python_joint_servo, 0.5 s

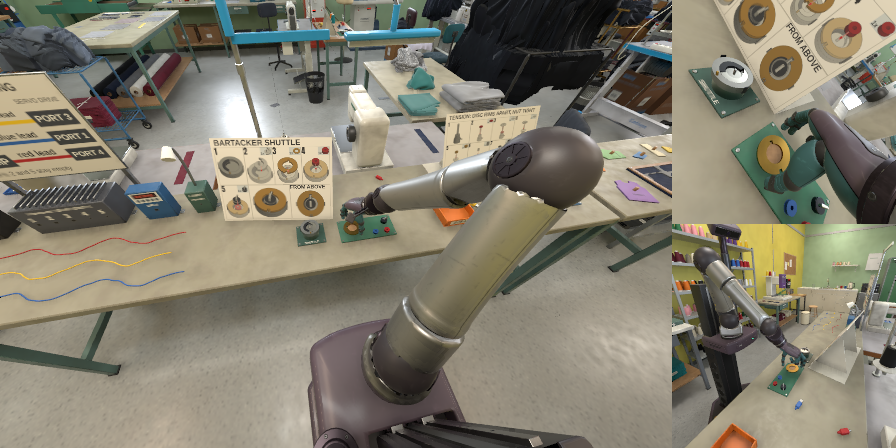R joints 51 32 44 118 10 9 -50, 508 -28 44, 0 0 -100, 92 39 0, 80, tips 15 -1 124, 24 94 126, 6 94 125, -10 40 66, -22 39 60. Torso joints 655. Camera 16 137 675, 62 -13 -78, -21 -98 0
arm.servo_j([0.887, 0.553, 0.770, 2.057, 0.173, 0.151, -0.869])
arm.gripper.move(0.080)
arm.move_thumb(0.015, -0.001, 0.124)
arm.move_index(0.024, 0.094, 0.126)
arm.move_middle(0.006, 0.094, 0.125)
arm.move_ring(-0.010, 0.040, 0.066)
arm.move_little(-0.022, 0.039, 0.060)
torso.move(0.655)

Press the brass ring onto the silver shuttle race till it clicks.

arm.servo_j([0.948, 0.650, 0.827, 2.025, 0.104, 0.193, -0.978])
arm.move_index(0.024, 0.095, 0.126)
arm.move_middle(0.006, 0.095, 0.125)
arm.move_ring(-0.010, 0.040, 0.067)
arm.move_little(-0.021, 0.039, 0.060)
